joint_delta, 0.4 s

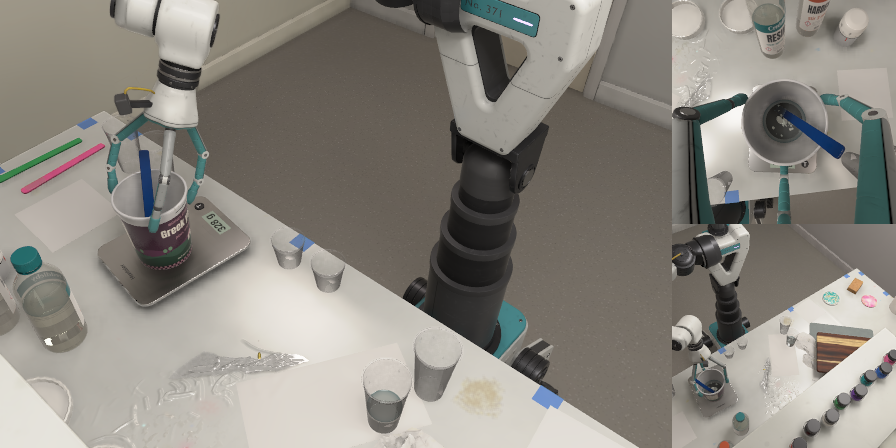R joints 68 85 -64 128 -110 74 -13, 469 -335 130, 42 -3 -91, -50 -84 -20, 123, tips 0 -67 199, 57 34 200, -59 35 200. Torso joints 299. Camera 795 381 810, -51 -49 -71, -69 72 0

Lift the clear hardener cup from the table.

R513506513508520518497503t500498500i503501500m500500500
